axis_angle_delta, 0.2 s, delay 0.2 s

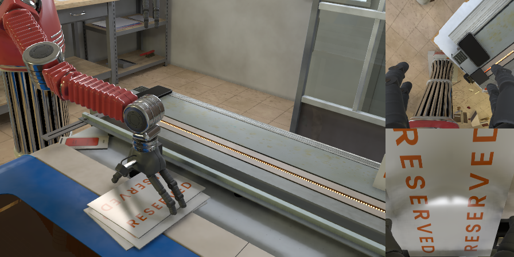R 427 -765 893, 3 1 -100, -70 71 -1, 126, tips 18 -101 127, 18 101 129, -18 101 130, -18 -101 130. L 463 -92 1185, 0 0 -100, 0 -100 0, 126, tips 18 74 147, 18 -74 147, -18 -74 147, -18 74 147. Camera 405 -1597 1529, 14 87 -47, 99 -13 4

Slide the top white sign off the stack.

right position: 0.0 -0.1 -0.4; rotation: -0.97 -0.12 0.20 0.2; thumb: 0.0 0.0 0.0; index: 0.0 0.1 -0.1; middle: 0.0 0.1 -0.1; ring: 0.0 -0.1 -0.1
left position: 0.0 0.0 0.0
